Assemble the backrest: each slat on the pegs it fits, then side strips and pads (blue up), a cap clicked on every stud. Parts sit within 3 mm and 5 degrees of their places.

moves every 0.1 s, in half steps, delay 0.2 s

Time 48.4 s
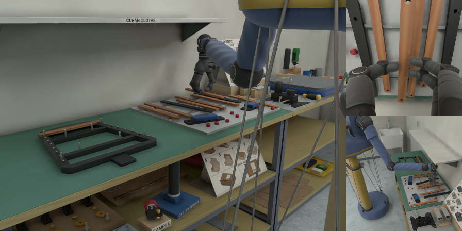C516 R538590668500600500423500436019t500478658i515519660m485519660e568544542

R422498426499526502500
R422496426499526502500
R422498426499526502500
R423498427499526502500
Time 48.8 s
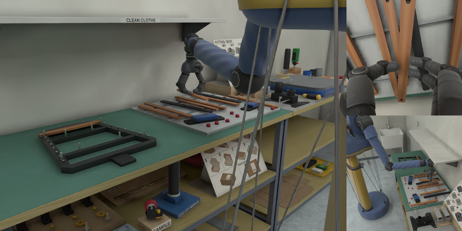C516 R521589653500600500412500453019t500478658i515519660m485519660e568548532

R424498425497524501500
R423496427498524499500
R423496429500526500500
R423496427499526502500e492502490
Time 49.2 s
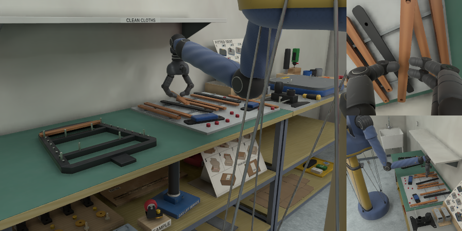C516 R504589637500600500404500471019t500478658i515519660m485519660e567550525

R423496427499526502500
R422496426499526502500
R422496426499524502500
R423496427499524502500
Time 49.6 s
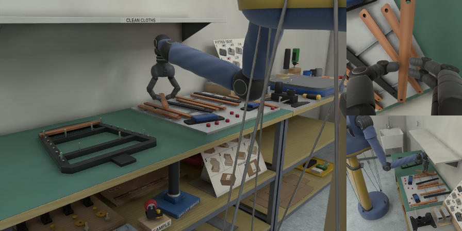C516 R486589621501600500400501491019t500478658i515519660m485519660e567551523

R423496429499526502500
R421496428499526502500
R422496426499526502500
R423496427499526502500
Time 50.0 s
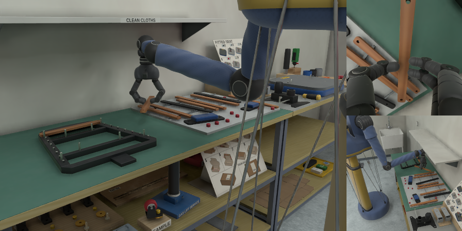C516 R469589605501600500401501511019t500478658i515519660m485519660e564551522

R423496427497524501500e460494501
R422496426497524501500e455492501
R422496426499526502500e453490496
R423496427499526502500e451490493
